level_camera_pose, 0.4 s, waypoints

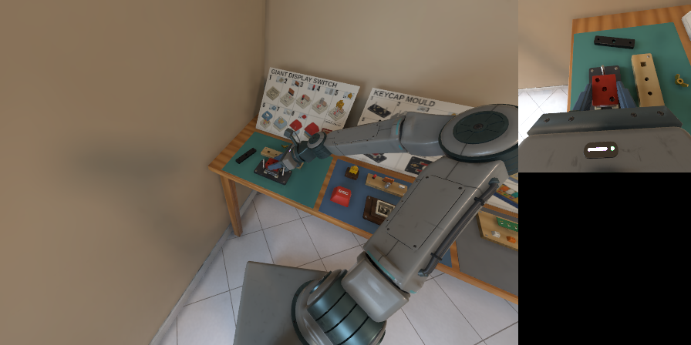R 62 573 540, -62 71 32, 47 1 88, 44. Base. Camera 635, 0 76 65, 100 0 0
R515643385438571532547501588044 B500500500

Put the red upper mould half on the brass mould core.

R515646385438571532547501588034
